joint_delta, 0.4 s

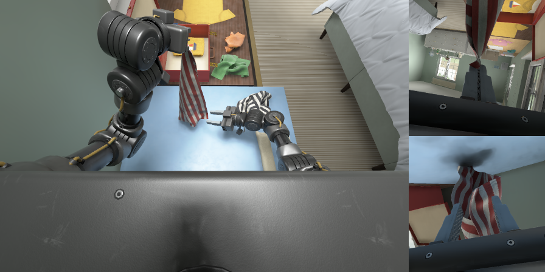R joints 19 6 -9 58 -64 -8 -9, 526 -33 905, 29 88 -37, -95 31 0, 46. L joints 36 0 -33 134 11 -105 9, 544 61 1325, 83 -31 -47, 35 94 0, 2. Torso joints 945. Base. Head 0 66. Camera 109 0 1617, 41 0 -91, 0 -100 0

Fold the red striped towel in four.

R526475476431536514463500 L500500500500501500498498 B500500500
